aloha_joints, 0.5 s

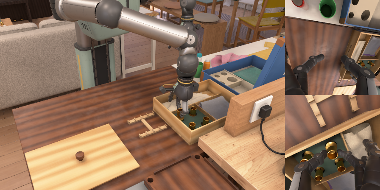R joints 100 3 -120 60 -68 28 -2, 621 -43 868, -8 5 -100, -86 49 10, 20, tips 0 -20 145, 23 78 145, 0 18 146, -23 81 144. L joints 128 60 -118 142 -71 7 -15, 396 229 979, 17 -11 -98, 98 -9 18, 40, tips 0 30 145, 23 -102 129, 0 -28 147, -23 -103 129. Torso joints 698. Base. Camera 1165 -716 1505, -63 54 -55, 65 76 0
[2.242, 1.050, -2.055, 2.486, -1.244, 0.130, -0.257, 0.31, 0.000, 0.030, 0.145, 0.023, -0.102, 0.129, 0.000, -0.028, 0.147, -0.023, -0.103, 0.129, 1.741, 0.054, -2.098, 1.047, -1.194, 0.497, -0.028, 0.16, 0.000, -0.020, 0.145, 0.023, 0.078, 0.145, 0.000, 0.018, 0.146, -0.023, 0.081, 0.144, 0.698, 0.000, 0.000, 0.000]

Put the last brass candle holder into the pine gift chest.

[2.242, 1.050, -2.055, 2.486, -1.244, 0.130, -0.257, 0.32, 0.000, 0.030, 0.145, 0.023, -0.102, 0.130, 0.000, -0.028, 0.146, -0.023, -0.104, 0.129, 1.725, 0.052, -2.101, 1.041, -1.183, 0.486, -0.028, 0.04, 0.000, -0.011, 0.142, 0.023, 0.078, 0.145, 0.000, 0.004, 0.141, -0.023, 0.081, 0.144, 0.698, 0.000, 0.000, 0.001]
